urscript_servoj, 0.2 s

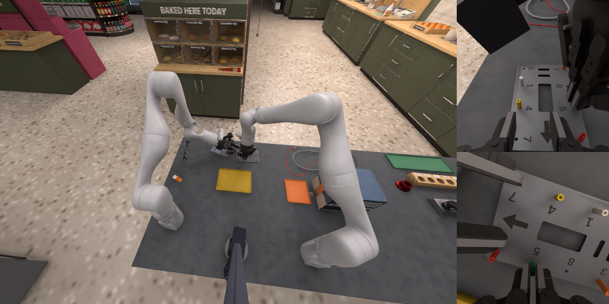R joints 31 53 -18 77 18 54 -23, 497 40 49, 0 0 -100, 50 -87 0, 5. L joints -7 55 -3 110 92 -55 -17, 540 107 60, 19 -83 -53, -97 -22 0, 34. Camera -86 17 820, 61 14 -78, 22 -98 0
servoj([0.5398, 0.9165, -0.3087, 1.3409, 0.3062, 0.9338, -0.3969]) # right
rq_move(241) # right
servoj([-0.1171, 0.9628, -0.0554, 1.9272, 1.6023, -0.9568, -0.2977]) # left
rq_move(154) # left

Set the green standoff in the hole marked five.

servoj([0.5397, 0.9195, -0.3082, 1.3413, 0.3065, 0.9310, -0.3969]) # right
rq_move(255) # right
servoj([-0.1158, 0.9710, -0.0563, 1.9217, 1.5991, -0.9553, -0.2943]) # left
